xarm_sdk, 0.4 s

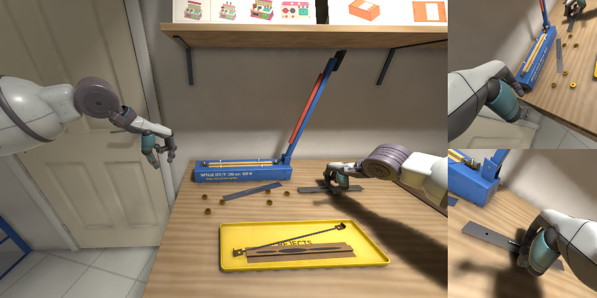R 865 -303 13, 7 1 -100, 98 16 7, 0, tips 24 49 133, 27 68 135, 9 56 79. L 655 339 181, 0 0 -100, -90 43 0, 14, tips 22 -33 153, 23 -82 154, 9 -54 93. Base. Head 14 26. Camera 265 22 448, 87 22 -44, 24 -97 0
right.set_servo_cartesian([865.1, -303.0, 12.8, 176.0, 0.1, 99.3])
right.set_gripper_position(0)
right.move_thumb(24.4, 48.7, 132.6)
right.move_index(27.4, 67.9, 135.1)
right.move_middle(8.9, 55.6, 78.5)
left.set_servo_cartesian([655.0, 339.1, 180.7, 180.0, -0.2, -115.6])
left.set_gripper_position(103)
left.move_thumb(21.7, -33.3, 153.4)
left.move_index(22.8, -82.4, 154.5)
left.move_middle(8.8, -54.0, 92.5)
base.move(0.0, 0.0, 0.0)
head.move(13.9, 25.9)

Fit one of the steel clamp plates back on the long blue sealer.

right.set_servo_cartesian([865.3, -303.2, 21.6, 175.9, 0.1, 99.3])
right.set_gripper_position(3)
right.move_thumb(27.5, 66.2, 122.1)
right.move_index(31.6, 50.6, 124.5)
right.move_middle(8.9, 55.6, 78.4)
left.set_servo_cartesian([655.0, 339.3, 180.5, 180.0, -0.2, -115.6])
left.set_gripper_position(106)
left.move_thumb(21.7, -33.4, 153.4)
left.move_index(22.2, -82.4, 154.3)
left.move_middle(8.7, -54.0, 92.6)
base.move(0.1, -0.1, 0.0)
